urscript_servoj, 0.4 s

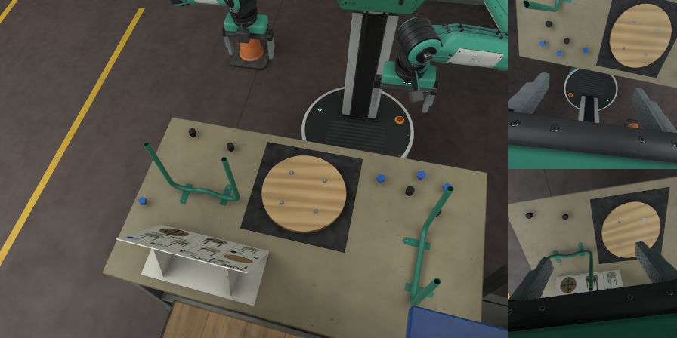R joints 78 63 -53 120 -81 115 -123, 463 -332 533, 0 0 -100, 0 100 0, 110. L joints 90 23 -65 88 89 -115 65, 612 91 565, 0 0 -100, 0 -100 0, 110. Torso joints 772. Base. Camera 1297 -3 1431, -44 -22 -87, -24 96 -12
servoj([1.3689, 1.1015, -0.9311, 2.0972, -1.4120, 2.0124, -2.1399]) # right
rq_move(0) # right
servoj([1.5727, 0.3960, -1.1337, 1.5273, 1.5519, -2.0083, 1.1278]) # left
rq_move(0) # left
set_torso([0.772])
set_base([0.000, 0.000, 0.0000])

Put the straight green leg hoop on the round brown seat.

servoj([1.3681, 1.1091, -0.9281, 2.1015, -1.4086, 2.0112, -2.1422]) # right
servoj([1.5747, 0.3934, -1.1328, 1.5317, 1.5545, -2.0104, 1.1351]) # left
set_base([0.089, 0.064, 0.0006])
